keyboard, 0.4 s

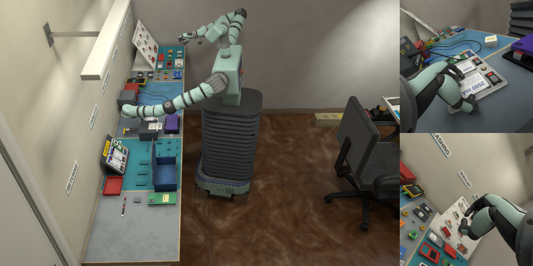R -144 1179 2370, -54 83 15, -84 -55 -1, 0, tips 15 30 90, 15 49 92, 6 37 63. L -361 1446 1766, 46 89 -1, -5 1 -100, 29, tips 12 -11 91, 13 -68 92, 6 -37 56. Base. Camera 1450, 0 66 75, 100 0 0

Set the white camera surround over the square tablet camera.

R> x1 L> a9 r17 w1 middle 0 1 4
